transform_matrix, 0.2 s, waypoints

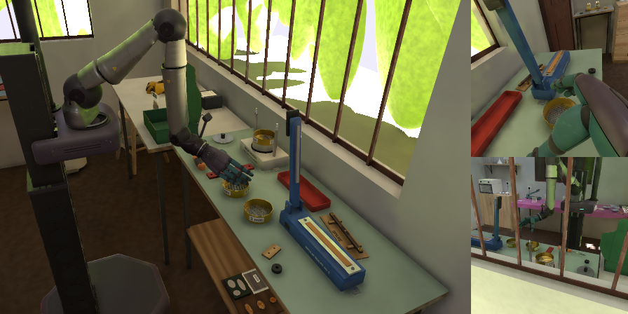R 501 -259 143, 78 -7 -62, 1 -99 13, 96, tips 15 -16 121, 21 109 123, 4 110 123, -12 110 120, -28 108 100. Base. Camera -1 -1207 803, 39 77 -50, 90 -43 3
matrix: 0.620 0.011 0.785 0.501 0.108 -0.992 -0.071 -0.259 0.778 0.129 -0.615 0.143; gripper: 0.096; thumb: 0.015 -0.016 0.121; index: 0.021 0.109 0.123; middle: 0.004 0.110 0.123; ring: -0.012 0.110 0.120; little: -0.028 0.108 0.100
base: 0.000 0.000 0.000

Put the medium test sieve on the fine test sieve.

matrix: 0.592 0.007 0.806 0.464 0.107 -0.992 -0.071 -0.314 0.798 0.128 -0.588 0.125; little: -0.029 0.108 0.100
